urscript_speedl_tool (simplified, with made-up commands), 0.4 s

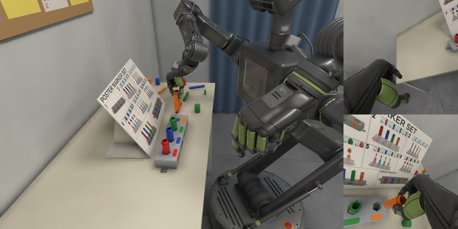R -19 437 858, -1 100 1, -74 -1 67, 13, tips 16 26 124, 15 62 126, 6 45 63, -10 43 56, -22 42 51. L 138 298 328, 0 100 1, 99 0 12, 26, tips 16 -18 124, 15 -76 125, 6 -44 74, -10 -40 66, -22 -39 60. Base. Camera 599, -4 53 85, 100 8 0

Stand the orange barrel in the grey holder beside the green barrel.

right: speedl(in_tool([0.040, -0.020, 0.069, 0.03, 0.01, -0.02]), a=5)
right: rq_move(255)
right: set_thumb([0.000, 0.000, 0.000])
right: set_index([0.000, 0.000, 0.000])
right: set_middle([0.000, 0.000, 0.000])
right: set_ring([0.000, 0.000, 0.000])
right: set_little([0.000, 0.000, 0.000])
left: speedl(in_tool([0.001, -0.002, 0.000, 0.00, 0.00, 0.00]), a=5)
left: rq_move(185)
left: set_thumb([0.000, 0.000, 0.000])
left: set_index([0.000, 0.000, 0.000])
left: set_middle([0.000, 0.000, 0.000])
left: set_ring([0.000, 0.000, 0.000])
left: set_little([0.000, 0.000, 0.000])
set_base([0.000, 0.000, 0.000])
